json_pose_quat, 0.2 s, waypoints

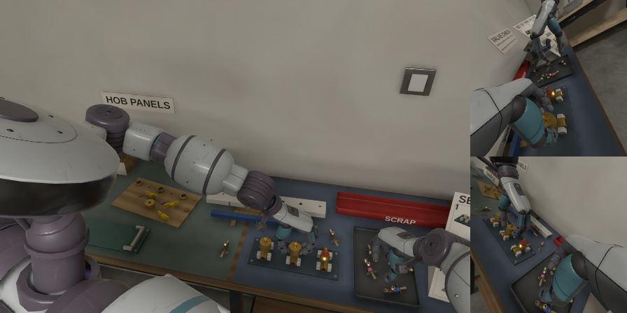R 689 -323 99, 3 12 -99, 70 70 11, 28, tips 21 24 153, 22 91 155, 9 54 93. L 647 -84 59, 1 0 -100, -63 77 0, 39, tips 22 -28 153, 34 -87 155, 9 -88 154. Base. Camera -62 -386 954, 66 47 -59, 56 -83 -3
{"right": {"position": [0.689, -0.323, 0.099], "rotation": [0.009, -0.379, -0.923, -0.061], "gripper": 0.028, "thumb": [0.021, 0.024, 0.153], "index": [0.022, 0.091, 0.155], "middle": [0.009, 0.054, 0.093]}, "left": {"position": [0.647, -0.084, 0.059], "rotation": [0.003, -0.337, 0.941, 0.001], "gripper": 0.039, "thumb": [0.022, -0.028, 0.153], "index": [0.034, -0.087, 0.155], "middle": [0.009, -0.088, 0.154]}, "base": [0.000, 0.000, 0.000]}

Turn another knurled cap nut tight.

{"right": {"position": [0.689, -0.323, 0.098], "gripper": 0.027, "thumb": [0.021, 0.025, 0.153], "middle": [0.009, 0.055, 0.093]}, "left": {"position": [0.647, -0.085, 0.058], "rotation": [0.004, -0.334, 0.942, 0.002], "middle": [0.009, -0.087, 0.154]}}
